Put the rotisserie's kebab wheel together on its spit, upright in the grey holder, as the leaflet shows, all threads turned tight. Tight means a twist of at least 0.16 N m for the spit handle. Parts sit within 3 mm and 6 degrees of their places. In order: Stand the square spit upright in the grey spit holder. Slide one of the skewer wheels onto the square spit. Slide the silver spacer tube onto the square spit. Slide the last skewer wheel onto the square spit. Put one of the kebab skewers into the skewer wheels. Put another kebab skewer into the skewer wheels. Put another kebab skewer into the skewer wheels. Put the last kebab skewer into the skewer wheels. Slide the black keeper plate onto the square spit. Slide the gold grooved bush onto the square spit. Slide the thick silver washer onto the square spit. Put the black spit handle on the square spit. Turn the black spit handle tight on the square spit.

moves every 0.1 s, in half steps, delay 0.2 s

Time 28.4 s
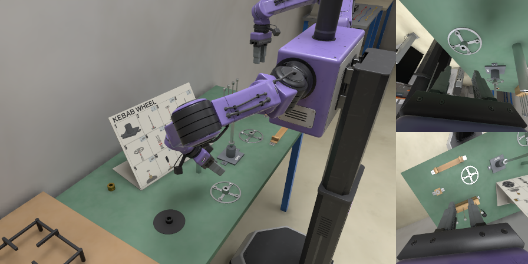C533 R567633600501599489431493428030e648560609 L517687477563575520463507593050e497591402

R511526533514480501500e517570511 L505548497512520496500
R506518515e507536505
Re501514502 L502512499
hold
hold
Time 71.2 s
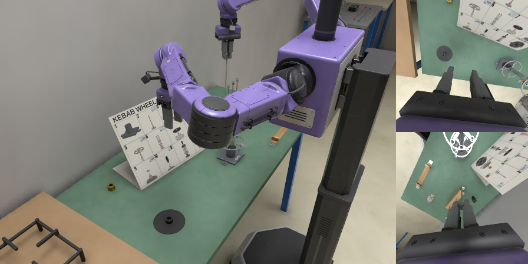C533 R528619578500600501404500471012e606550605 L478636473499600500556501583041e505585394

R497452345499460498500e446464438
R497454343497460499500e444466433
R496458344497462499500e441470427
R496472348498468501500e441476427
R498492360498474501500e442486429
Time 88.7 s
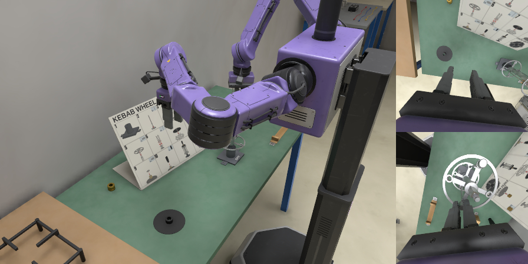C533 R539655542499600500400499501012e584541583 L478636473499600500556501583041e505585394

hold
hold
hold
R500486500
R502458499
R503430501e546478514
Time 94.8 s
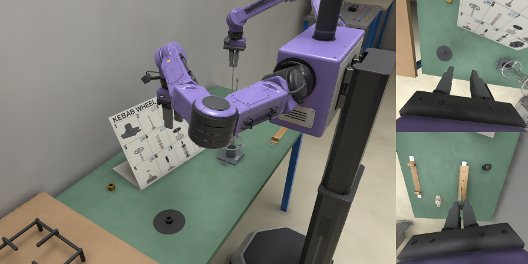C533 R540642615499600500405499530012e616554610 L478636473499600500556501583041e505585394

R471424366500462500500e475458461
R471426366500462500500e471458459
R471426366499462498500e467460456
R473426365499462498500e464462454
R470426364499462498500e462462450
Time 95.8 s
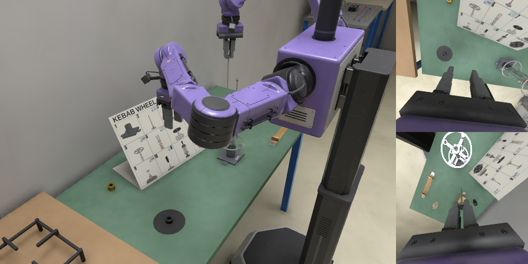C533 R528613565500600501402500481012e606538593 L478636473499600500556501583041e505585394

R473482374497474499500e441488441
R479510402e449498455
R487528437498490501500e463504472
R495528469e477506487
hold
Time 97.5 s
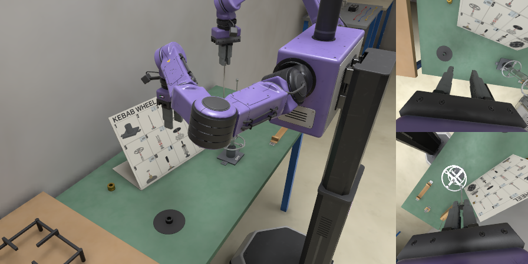C533 R523611539500600500407500463012e593535581 L478636473499600500556500583041e505586394

R503512501
R503512501
R502514499
R500514500
R500514500
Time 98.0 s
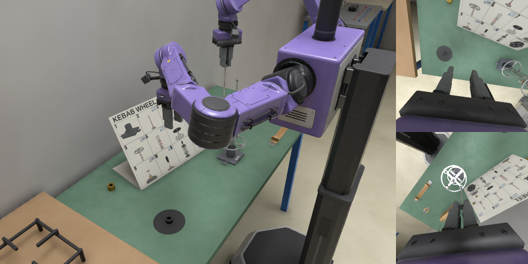C533 R523613539498600499407498463012e594535581 L478636473499600500556500583041e505586394

R500514500
R500514500
hold
R500506500
hold
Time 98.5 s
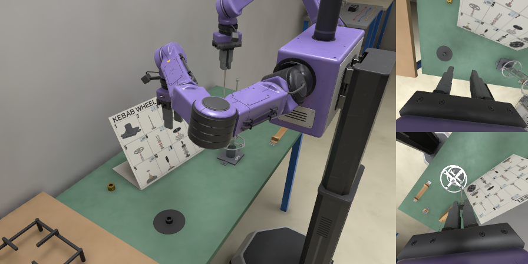C533 R523616539498600499407498463012e593535581 L478636473499600500556501583041e505586394

hold
hold
R500528500e489508506
R500556500e479516507
R503586501e467522506
R500602500e461526503
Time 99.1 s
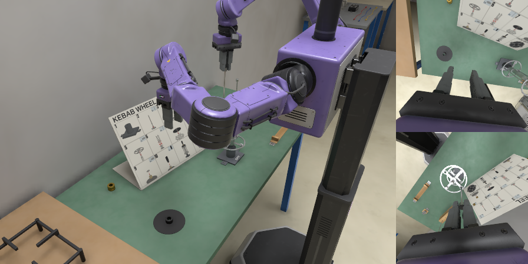C533 R523617539498600499407498463012e592536582 L478636473499600500556501583041e505585394

R500610500e454530499
R500614500e453532498
R502608499e452534496
R503598501e456532494
R503576501e465526494
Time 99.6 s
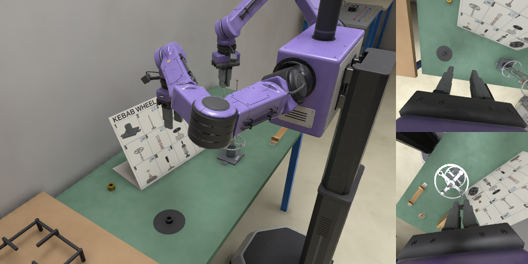C533 R523635539498600499407498463012e585541582 L478636473499600500556501583041e505585394

R503556501e474520494
R502540499e481516494
R500532500e484514495
R500530500e485512497
R500528500e486512496
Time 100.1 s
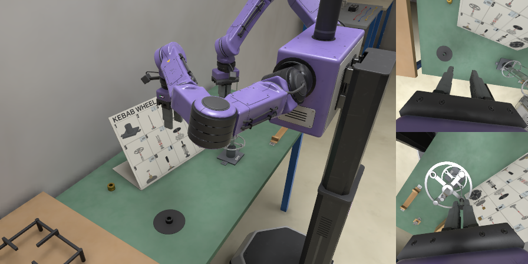C533 R524650539498600499407498463012e578545581 L478636473499600500556500583041e505585394

R500520500e489508497
Re495506498
hold
hold
R500500500500500500520
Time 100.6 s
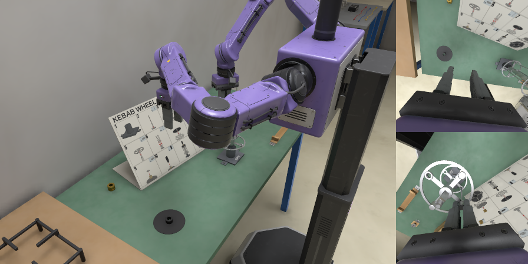C533 R523655539498600499407498463012e576547580 L478636473499600500556500583041e505585394

hold
hold
hold
R503496501
R503474501
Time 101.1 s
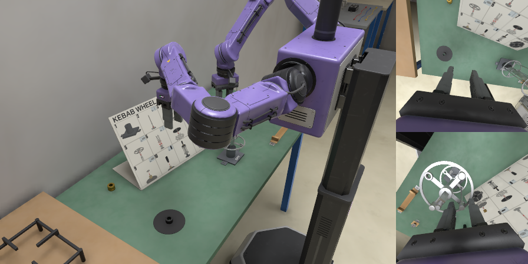C533 R523655539498600499407498463032e576548580 L478636473499600500556500583041e505585394

R503448501
R501422502e537470510
R503410505500500500504e546468514
R510412527e555472527
R518424554500498500500e566480542
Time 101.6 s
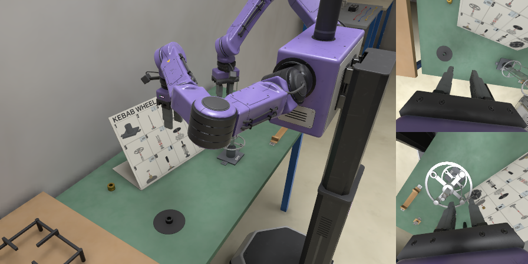C533 R524648539498600499407498463034e579545581 L478636473499600500556500583041e505585394

R525450589500496500500e572494559
R531476617502492499500e574508571
R535502633501490497500e574520578
R539518640501490497500e573530577
R539526640501490497500e572536575
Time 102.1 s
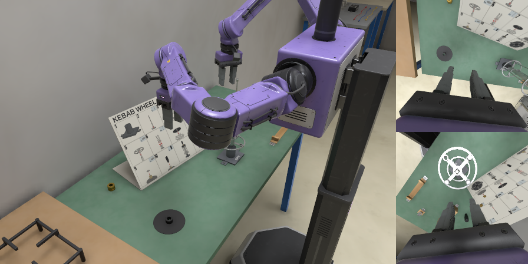C533 R527636553498600500408498461036e591542589 L478636473499600500556500583041e505586394

R539530640502488499500e574542570
R540530642502488499500e572544563
R538532643502488499500e571548557
R538532643502488499500e569550552
R538532643501488497500e566552546
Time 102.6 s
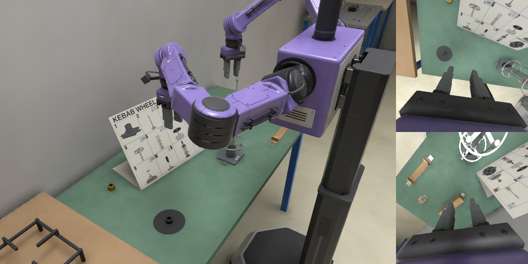C533 R534640579498600499411498454036e605548604 L478636473499600500556500583041e505586394

R540532642501490497500e563552541
R541532644504490498500e557552535
R541532644504490498500e552550529
R541532644504488498500e545550526
R539532640502488499500e538548520
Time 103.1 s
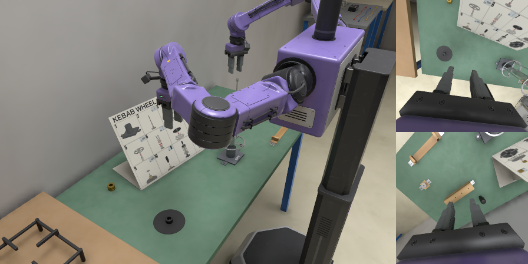C533 R541646606499600499415499447036e618558613 L478636473499600500556500583041e505585394

R535532633502488499500e527542517
R530538607e515538515
R521542573502494499500
R513534541502496499500
hold
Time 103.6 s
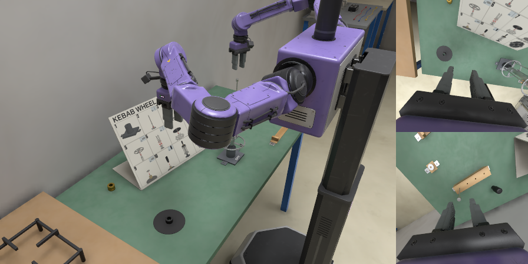C533 R548652630499600499419499441036e625567617 L478636473499600500556500583041e505585394

hold
hold
hold
R500502500
hold
hold
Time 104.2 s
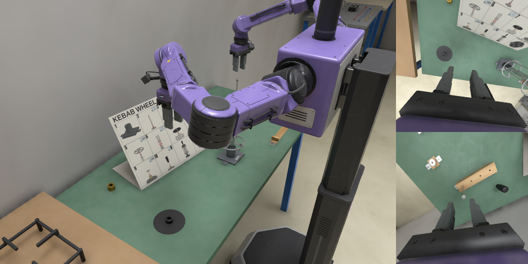C533 R549656634500600500420500440036e625569618 L478636473499600500556500583041e505585394

hold
R496522497
R495544496
R493560495
R495562496
R496556497
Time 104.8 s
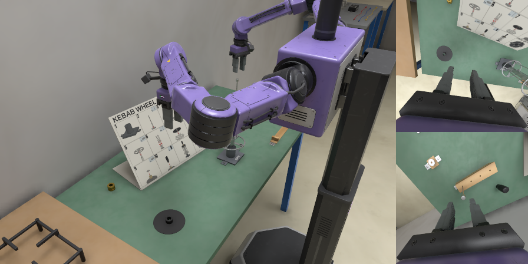C533 R549658634500600500420500440036e624570618 L478636473499600500556501583041e505585394

R499548498e487520505
R500532500
R500518500
hold
hold
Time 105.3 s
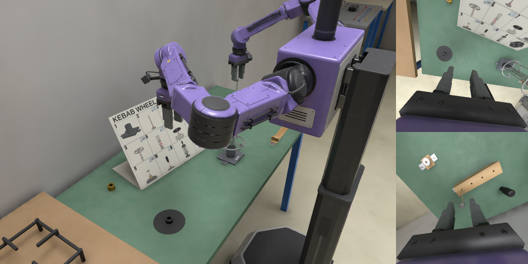C533 R548669633500600500420500440036e620573619 L478636473499600500556501583041e505585394

hold
R500500500500500500464
hold
hold
hold
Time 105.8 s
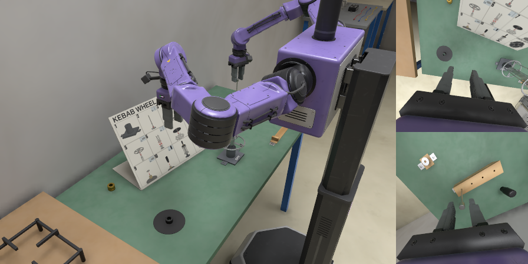C533 R548669633500600500420500440019e620574619 L478636473499600500556501583041e505585394

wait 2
R502474499
R502446499
R500418500
R501404497e528472492
R500396491499494498500
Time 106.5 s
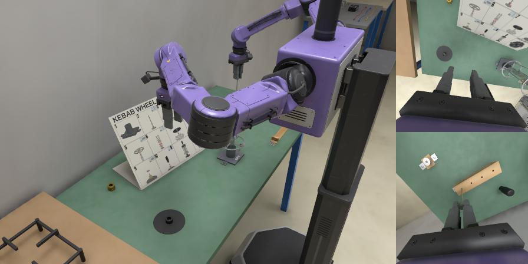C533 R548665633500600500420500440012e621572619 L478636473499600500556501583041e505585394

R499396480499488498500
R497406447499476498500
R495418410500468500500e522468486
R495430380500460500500e515470485
R495436367500456500500e508468485
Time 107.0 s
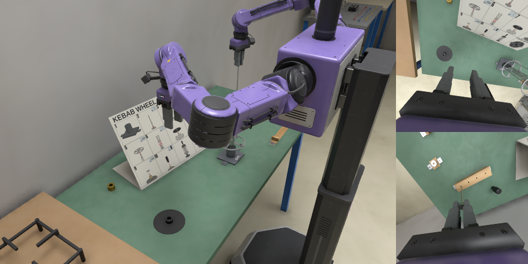C533 R548647629500600500424500435012e626566617 L478636473499600500556501583041e505585394

R494438362499456498500e498466483
R494440362499454498500
R493440361499454498500
R493440361499454498500
R493440359498454501500e471454475
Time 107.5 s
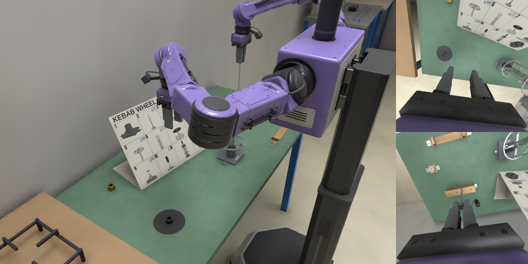C533 R546634604500600501445500416012e628560614 L478636473499600500556501583041e505585394

R494440358498454501500e467454472
R494440358498454501500e461454469
R495442360499454498500e455452463
R495442360499454498500e451452458
R495442360499454498500e449454455
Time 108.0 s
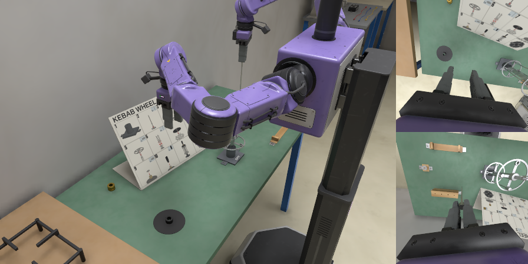C533 R545623578499600501472500404012e622551608 L478636473499600500556501583041e505585394

R493440359497454499500
R493440359497454499500
R494444358497454499500
R494452358498456501500e437462438
R496470361498462501500e434470440
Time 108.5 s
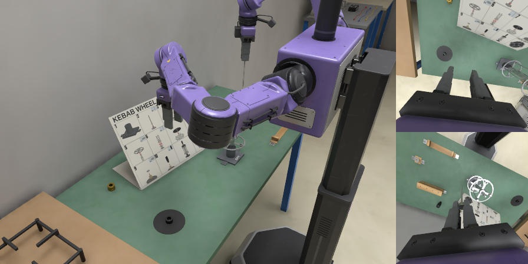C533 R543611552500600501502501400012e613542599 L478636473499600500556501583041e505585394

R496490373497470499500e433478443
R496514403497480499500e444490455
R497528436e457498471
R498528467498494501500
hold
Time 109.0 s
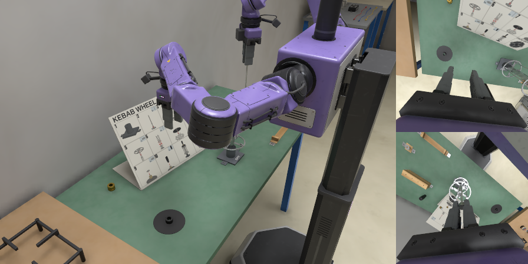C533 R542608529500600501523501403012e601535588 L478636473499600500556501583041e505585394

hold
hold
hold
hold
hold
hold
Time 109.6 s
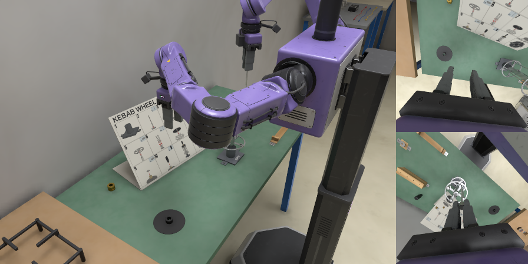C533 R542611526500600500525500403012e597536586 L478636473499600500556501583041e505585394

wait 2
R503502501498500501500
R503504501
R504508503499500503500
R504510503499500503500
R503512501
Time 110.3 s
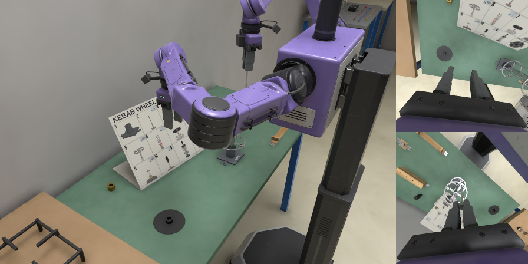C533 R542611526500600499525500403012e598536587 L478636473499600500556500583041e505585394

R500514500
R500514500
R500514500
R500514500
R500514500
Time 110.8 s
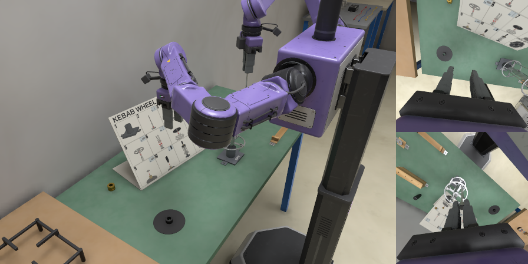C533 R543614526499600499525500403012e598536587 L478636473499600500556500583041e505585394

R500514500
R502512499
hold
hold
hold
